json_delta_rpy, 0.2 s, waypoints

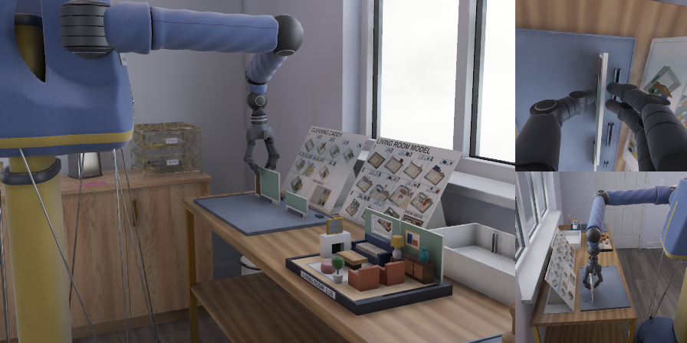R 645 277 123, 5 1 -100, 97 22 6, 16, tips 0 -20 177, 15 18 178, -15 18 178. Base. Camera 196 -1858 508, 19 96 -18, 98 -20 -2

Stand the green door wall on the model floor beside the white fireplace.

{"arm": {"position": {"x": 0.2, "y": 0.0, "z": -15.7}, "rotation": {"roll": 0.1, "pitch": -0.1, "yaw": 0.0}, "thumb": {"thumb_x": 0.0, "thumb_y": -0.1, "thumb_z": 0.0}, "index": {"index_x": 0.0, "index_y": 0.1, "index_z": -0.1}, "middle": {"middle_x": 0.0, "middle_y": 0.1, "middle_z": -0.1}}, "base": {"forward": 0.1, "left": 0.0, "turn_left": 0.0}}
